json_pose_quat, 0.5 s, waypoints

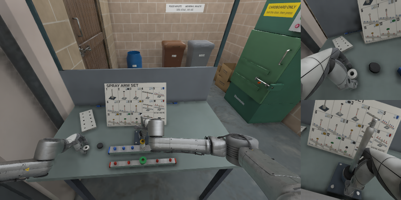R 636 13 44, 5 33 -94, 99 -14 0, 35, tips 14 16 126, 16 87 127, 7 47 78, -11 44 70. L 579 350 16, 7 -32 -95, -97 -26 1, 30, tips 13 -18 134, 16 -81 135, 7 -47 80, -11 -44 71. Base. Head -4 37. Camera 141 -4 673, 80 -5 -60, -6 -100 0
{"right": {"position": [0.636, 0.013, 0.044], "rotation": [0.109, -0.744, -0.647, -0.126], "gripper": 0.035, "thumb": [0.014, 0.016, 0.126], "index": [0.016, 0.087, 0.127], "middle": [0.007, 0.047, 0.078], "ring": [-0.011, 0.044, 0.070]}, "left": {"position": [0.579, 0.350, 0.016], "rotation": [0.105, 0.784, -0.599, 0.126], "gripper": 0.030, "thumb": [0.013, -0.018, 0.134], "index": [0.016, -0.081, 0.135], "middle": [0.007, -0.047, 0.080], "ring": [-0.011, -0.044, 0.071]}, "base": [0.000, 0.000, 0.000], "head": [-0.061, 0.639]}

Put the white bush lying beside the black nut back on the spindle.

{"right": {"gripper": 0.036, "thumb": [0.013, 0.015, 0.126], "index": [0.016, 0.087, 0.128], "middle": [0.007, 0.047, 0.079], "ring": [-0.011, 0.043, 0.071]}, "left": {"position": [0.579, 0.351, 0.013], "rotation": [0.102, 0.784, -0.599, 0.127], "gripper": 0.011, "thumb": [0.014, -0.023, 0.134], "index": [0.016, -0.072, 0.135], "middle": [0.007, -0.047, 0.079], "ring": [-0.011, -0.044, 0.070]}}
